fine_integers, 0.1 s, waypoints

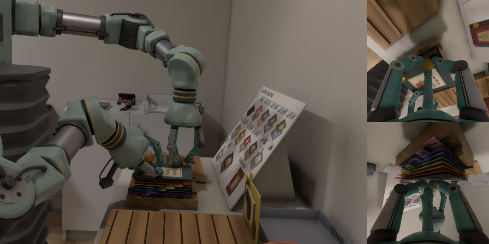R 468 -4 890, 62 53 -58, -35 84 40, 6, tips 0 -11 147, 9 6 146, -10 5 146. L 533 75 890, 0 2 -100, 99 -11 -1, 18, tips 0 17 145, 15 -9 145, -14 -8 146. Base. Camera 414 -905 1168, 12 98 -18, 99 -11 6
46816,-417,88950,-2197,22589,6782,591,0,-1059,14655,938,588,14647,-986,533,14650,53292,7548,89049,-23327,-20796,-134,1833,0,1746,14525,1535,-863,14540,-1446,-780,14563,0,0,0

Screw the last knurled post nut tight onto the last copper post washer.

46829,-378,88689,-2189,22639,6757,917,0,-1615,14834,950,602,14648,-1003,530,14647,53335,7532,89179,-25003,-18744,-152,355,0,-234,13417,-890,902,12739,1208,494,12764,28,33,9
